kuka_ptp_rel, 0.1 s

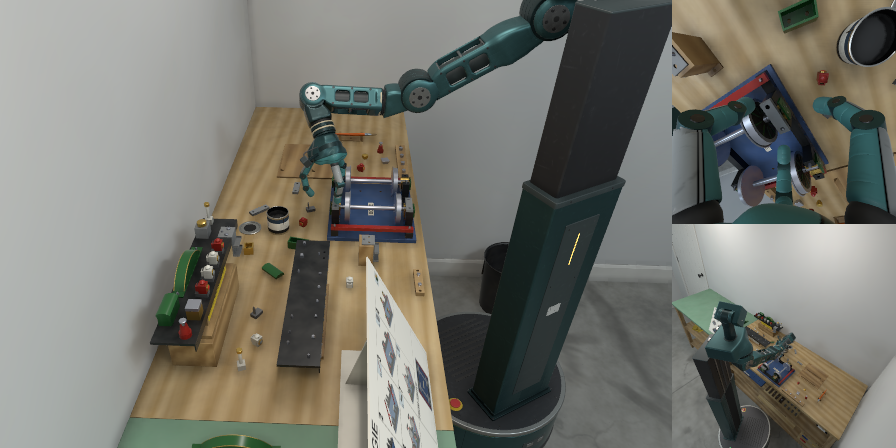R joints -64 51 43 44 -110 75, 224 496 111, -10 -1 -99, 99 -1 -10, 78, tips 0 -47 152, 41 24 153, -41 24 152. Torso joints 767. Base. Camera -841 1035 854, 72 -38 -58, -46 -89 1

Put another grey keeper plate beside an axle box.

PTP_REL {A1 0.38, A2 -3.54, A3 7.83, A4 1.06, A5 -0.76, A6 0.44}
GRIP(59.3)
SET_thumb({thumb_x 0.0, thumb_y 4.0, thumb_z -6.0})
SET_index({index_x -5.0, index_y -3.0, index_z -8.0})
SET_middle({middle_x 5.0, middle_y -2.0, middle_z -8.0})
